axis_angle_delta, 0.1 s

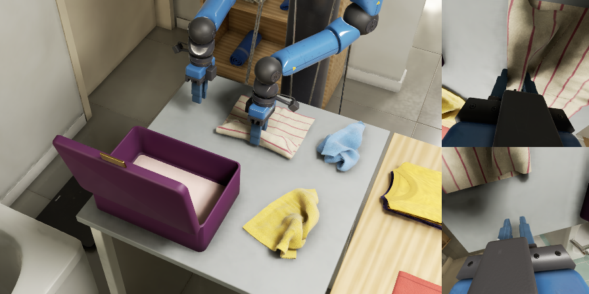R 389 -146 73, 13 1 -99, 99 5 14, 20. L 405 64 21, 20 1 -98, -98 -5 -20, 33. Base. Camera 1448 541 1225, -58 -34 -74, -50 87 0

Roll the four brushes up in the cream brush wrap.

right position: 0.4 0.6 0.2; rotation: 0.29 0.88 0.38 0.8
left position: 0.6 0.0 0.3; rotation: 0.08 -1.00 0.00 7.3; gripper: 3.1
base: 0.0 0.0 0.0
